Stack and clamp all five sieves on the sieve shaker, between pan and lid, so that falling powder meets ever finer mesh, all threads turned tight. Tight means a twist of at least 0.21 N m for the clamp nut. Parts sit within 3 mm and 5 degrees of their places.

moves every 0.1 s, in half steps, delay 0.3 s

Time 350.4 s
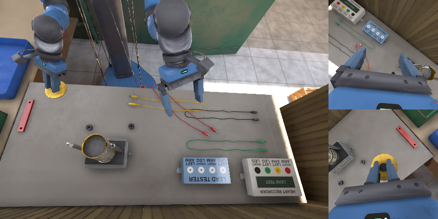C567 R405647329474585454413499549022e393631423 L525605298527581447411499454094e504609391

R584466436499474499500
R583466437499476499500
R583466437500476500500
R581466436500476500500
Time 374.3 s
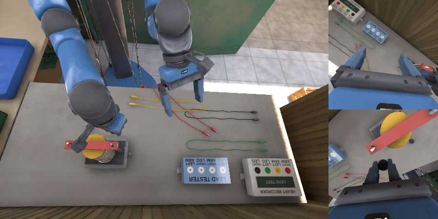C567 R470631286500600501404500526027e432592353 L525605298527581447411499454094e504609391

R495492493500472500500
hold
R501500501
hold
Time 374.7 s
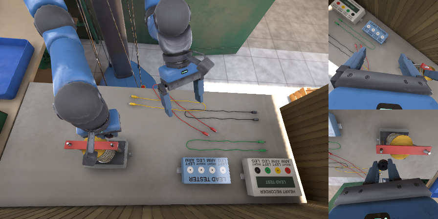C567 R469625282500600500403500475027e432587350 L525605298527581447411499454094e504609391

hold
hold
R503500484
R508500467
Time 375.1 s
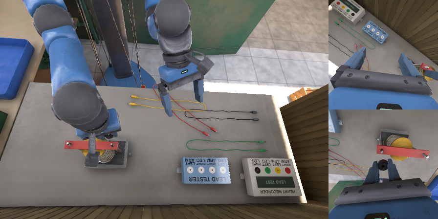C567 R469625282500600500404500472027e432587350 L525605298527581447411499454094e504609391

R509504465
R507510474
R504516487
R501518496
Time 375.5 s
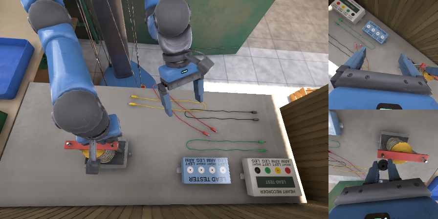C567 R470626277500600501404500472027e433582347 L525605298527581447411499454094e504609391

R500518500
R500516500
R500512500
hold
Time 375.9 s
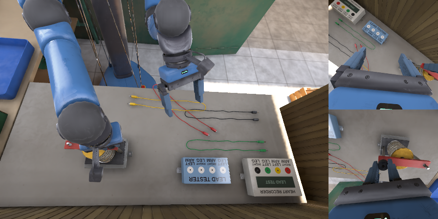C567 R470630274500600500404500472027e433578345 L525605298527581447411499454094e504609391

hold
R500502500500546500500
R500502500499592501500
R500502500499608501500
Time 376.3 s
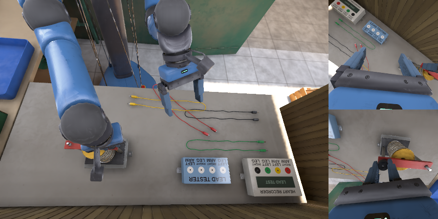C567 R470631274500600500404500472027e433578345 L525605298527581447411499454094e504609391

R500502500500610500500
R500502500500610500500
R500502500500610500500
R500502500500610500500
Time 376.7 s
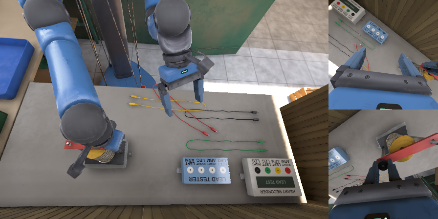C567 R470631274500600500407500536027e433578345 L525605298527581447411499454094e504609391

R500502500500610500500
R500502500500608500500
R500502500500608500500
R499502501500610500500
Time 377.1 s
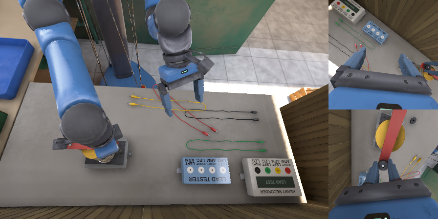C567 R470631274500600500465500594027e433578345 L525605298527581447411499454094e504609391

R499502501500610500500
R499502501500610500500
R499502501500610500500
R499502501500610500500
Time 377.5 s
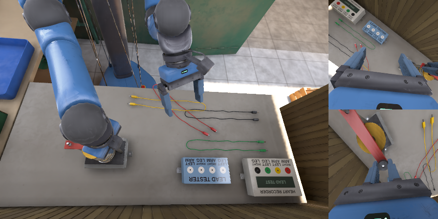C567 R470631274500600500546500589027e433578345 L525605298527581447411499454094e504609391

R499502501500610500500
R499502501500608500500
R499500501500608500500
R499500501500610500500
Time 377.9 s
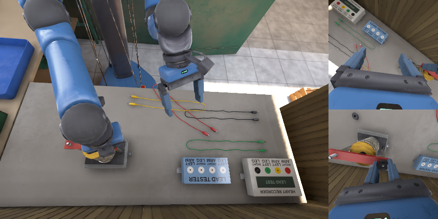C567 R470631274500600500597500525027e433578345 L525605298527581447411499454094e504609391

R500500503500610500500
R501500501500610500500
R501500501500610500500
R501500501500610500500
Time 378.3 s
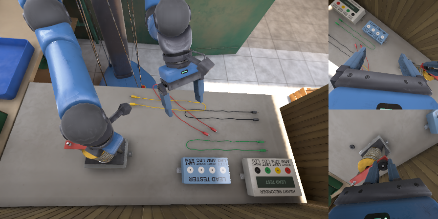C567 R470631274500600500584500445027e433578345 L525605298527581447411499454094e504609391

R500500500500610500500
R500500500500610500500
R500500500500608500500
R500500500500608500500
